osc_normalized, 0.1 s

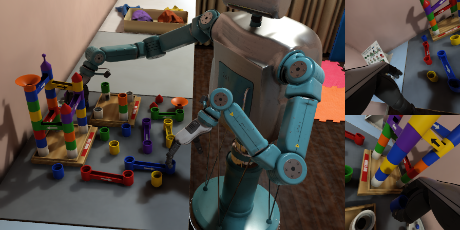R 622 -407 825, 0 0 -100, 98 18 0, 31, tips 15 23 124, 21 69 126, 4 68 125. L 462 167 916, 0 0 -100, -100 0 0, 96, tips 15 12 123, 21 -106 124, 4 -106 125. Base. Camera 960 863 1663, -44 -69 -57, -86 51 4

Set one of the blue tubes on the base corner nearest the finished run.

[-0.094, 0.049, 0.048, 0.000, 0.000, 0.000, 0.67, 0.000, 0.000, 0.000, 0.000, 0.000, 0.000, 0.000, 0.000, 0.000, 0.000, 0.000, 0.000, 0.000, 0.000, 0.000, -1.00, 0.000, 0.000, 0.000, 0.000, 0.000, 0.000, 0.000, 0.000, 0.000, 0.000, 0.000, 0.000]
